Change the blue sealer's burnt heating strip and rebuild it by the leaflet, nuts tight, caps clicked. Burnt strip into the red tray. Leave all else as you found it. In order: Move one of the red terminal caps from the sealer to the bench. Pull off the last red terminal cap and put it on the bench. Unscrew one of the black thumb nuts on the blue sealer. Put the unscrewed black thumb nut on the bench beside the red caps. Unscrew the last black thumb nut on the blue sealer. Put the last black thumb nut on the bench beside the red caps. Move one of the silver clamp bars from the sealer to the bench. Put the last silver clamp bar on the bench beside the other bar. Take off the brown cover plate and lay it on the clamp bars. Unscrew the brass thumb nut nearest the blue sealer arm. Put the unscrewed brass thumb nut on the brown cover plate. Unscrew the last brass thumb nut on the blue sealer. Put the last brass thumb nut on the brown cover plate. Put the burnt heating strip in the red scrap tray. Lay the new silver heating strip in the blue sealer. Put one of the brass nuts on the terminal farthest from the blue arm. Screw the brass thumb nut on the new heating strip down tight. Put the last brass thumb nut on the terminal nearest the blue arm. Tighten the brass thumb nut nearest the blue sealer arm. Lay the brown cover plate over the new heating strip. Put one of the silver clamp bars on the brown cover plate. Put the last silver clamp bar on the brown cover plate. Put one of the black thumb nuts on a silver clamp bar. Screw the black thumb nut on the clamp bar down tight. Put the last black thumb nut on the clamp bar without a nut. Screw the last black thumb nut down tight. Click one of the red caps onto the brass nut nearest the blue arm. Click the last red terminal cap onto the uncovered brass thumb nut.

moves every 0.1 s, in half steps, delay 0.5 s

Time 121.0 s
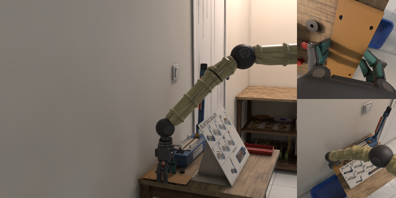C511 R516672645500600500459500409092e608539669

hold
R503488503500506500500
R506474511500514500460
R516460527501530501460e505450528
R527450545503548503460e511424533
R535438563502560504460e514406536
R541432574503570503478e519400536
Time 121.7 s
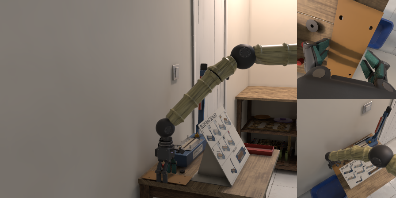C511 R516672645500600500459500409099e608539669

R546434581503574500500e522408530
R546438586503574500500e523414523
R544448592504572501500e524426521
R544456595506572500500e524438524
R546468599504572498500e520454523
